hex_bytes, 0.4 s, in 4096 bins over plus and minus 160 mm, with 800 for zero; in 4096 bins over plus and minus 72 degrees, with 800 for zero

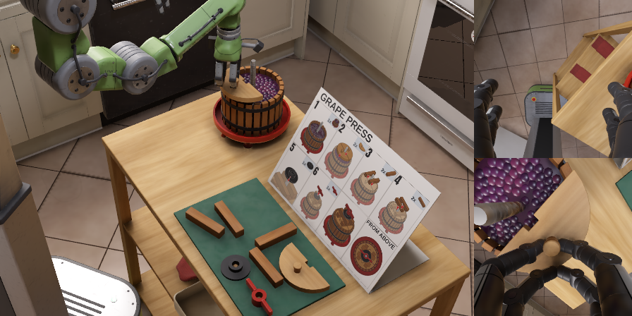R -14 1135 1429, -1 100 -1, -16 -1 -99, 10, tips 18 -14 146, 18 12 146, -18 10 144, -18 -1 143. L -267 1046 1676, 0 100 0, 92 0 -38, 126, tips 18 74 147, 18 -74 147, -18 -74 147, -18 74 147. Base. Camera 1328, 1 71 71, 100 -1 0

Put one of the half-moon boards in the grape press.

7EB7DC80380680A7D4FFF800800800800800800800800800800800800800800800800800800000800800800800800800800800800800800800800800800
